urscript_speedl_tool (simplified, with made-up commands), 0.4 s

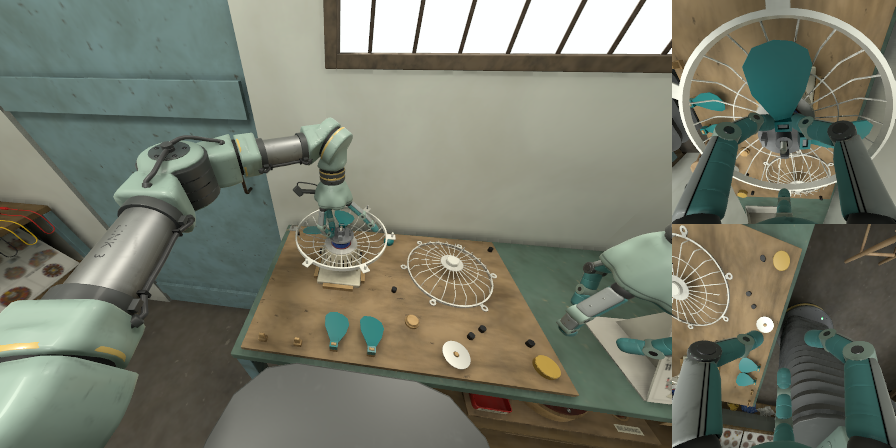R 357 306 150, 0 100 0, -34 0 -94, 54, tips 0 -35 146, 31 18 146, -31 18 147. L -5 409 463, 2 100 -5, -35 5 93, 80, tips 0 17 146, 14 -10 146, -95 -55 130. Base. Camera 594, 0 64 77, 100 0 0

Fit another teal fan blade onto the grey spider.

right: speedl(in_tool([0.000, 0.000, 0.000, 0.00, 0.00, 0.00]), a=5)
right: rq_move(157)
right: set_thumb([0.000, 0.000, 0.000])
right: set_index([0.000, 0.000, 0.000])
right: set_middle([0.000, 0.000, 0.000])
left: speedl(in_tool([0.000, 0.000, 0.000, 0.00, 0.00, 0.00]), a=5)
left: rq_move(98)
left: set_thumb([0.000, 0.026, -0.002])
left: set_index([0.027, -0.024, 0.006])
left: set_middle([0.000, 0.000, 0.000])
set_base([0.000, 0.000, 0.000])
